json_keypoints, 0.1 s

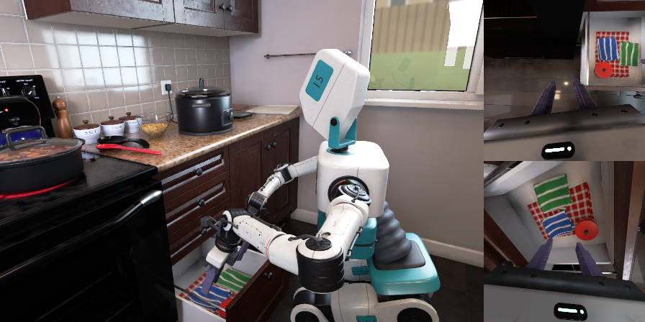R 474 -5 456, 37 12 -92, -71 68 -20, 60. L 443 341 580, 37 -5 -93, -13 -99 0, 45. Base. Camera 116 1051 1226, 27 -91 -31, -96 -27 -3
{"right": {"points": [429.2, -19.4, 566.9, 502.1, -32.1, 464.3, 445.4, 22.3, 448.6]}, "left": {"points": [398.9, 346.8, 691.4, 438.8, 308.8, 579.9, 447.2, 373.7, 580.0]}, "base": [0.0, 0.0, 0.000]}

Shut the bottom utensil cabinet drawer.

{"right": {"points": [415.9, -20.8, 592.4, 481.3, -34.8, 485.0, 430.6, 26.5, 476.0]}, "left": {"points": [398.9, 346.8, 691.4, 438.8, 308.9, 579.9, 447.2, 373.7, 580.0]}}
